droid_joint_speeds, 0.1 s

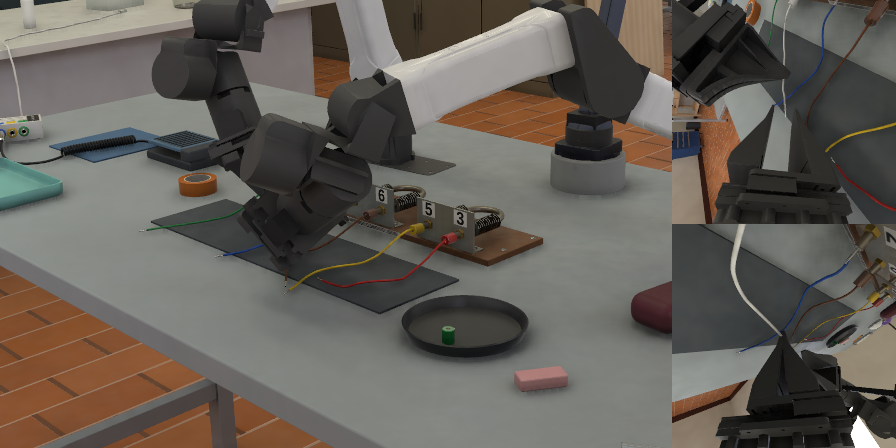R joints 8 21 103 41 57 -25, 419 -175 858, 15 57 -81, -63 68 36, 0. L joints 30 65 41 49 39 54, 458 -114 880, -16 -81 -56, -27 59 -76, 25. Camera 1302 758 1293, -68 -65 -33, -68 73 -4

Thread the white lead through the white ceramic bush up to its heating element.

[0.00, 0.12, -0.35, 0.30, 0.52, 0.20, 1.00, -0.12, -0.01, -0.40, 0.62, 0.28, -0.31, 0.66]
